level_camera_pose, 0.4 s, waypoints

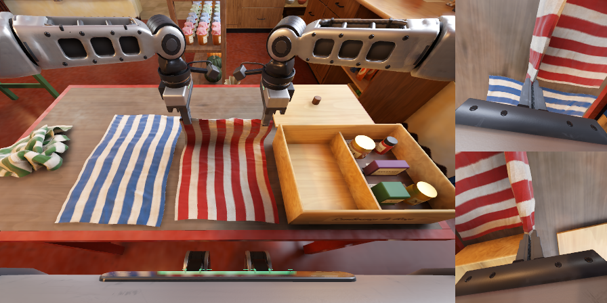R 110 342 355, 0 100 1, 0 -1 100, 2. L -117 342 361, 0 100 0, 0 0 -100, 2. Base. Head 0 54. Camera 1256, 0 81 58, 100 0 0
R527585339500600501500499600002 L471585340500600500500500400002 B500500500 E500500

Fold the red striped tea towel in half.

R527580327500600500500500600003 L471580329500600500500500400003 E500499
